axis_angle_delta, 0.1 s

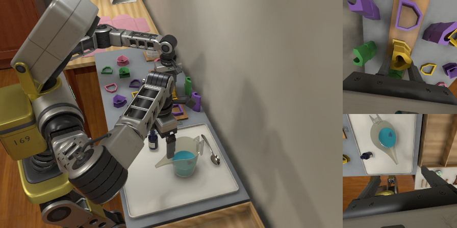R 295 -276 1122, 0 0 -100, 0 -100 0, 110. L 533 145 941, 0 0 -100, -98 20 0, 41. Base. Camera 45 -815 1806, 33 63 -70, 89 -46 1

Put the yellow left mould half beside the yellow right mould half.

right position: 0.0 0.0 0.0
left position: 0.0 0.0 -0.5; gripper: 3.1
base: 0.0 0.0 0.0
